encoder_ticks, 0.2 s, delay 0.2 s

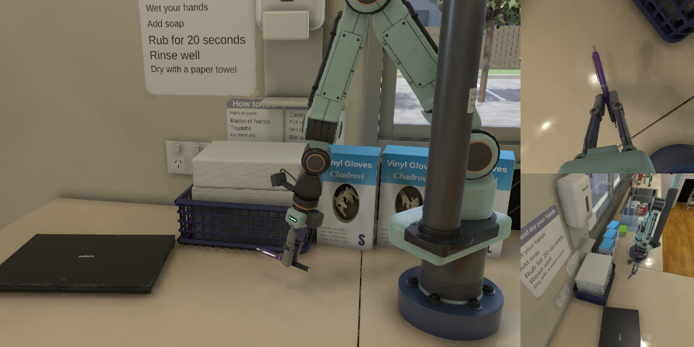R joints -56 29 -11 143 0 -4 30, 205 188 73, 22 10 -97, 30 -95 -3, 9. Camera -436 658 481, 81 -51 -30, -54 -84 -1
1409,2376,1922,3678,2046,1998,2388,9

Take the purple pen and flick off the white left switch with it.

1433,2213,1908,3540,2055,2187,2512,0
